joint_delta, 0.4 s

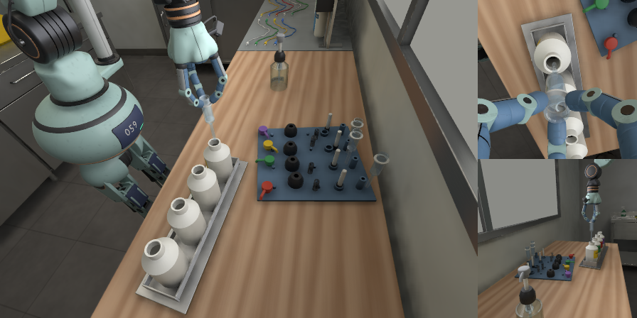R joints 11 15 112 -2 46 38, 437 -94 278, 3 -5 -100, 67 -74 6, 19, tips 0 -18 145, 15 8 145, -15 8 145. Torso joints 319. Base. Camera 642 -504 556, -23 64 -73, 97 23 -10

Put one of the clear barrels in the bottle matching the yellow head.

R502552522497431502485t500505498i491496495m509496496
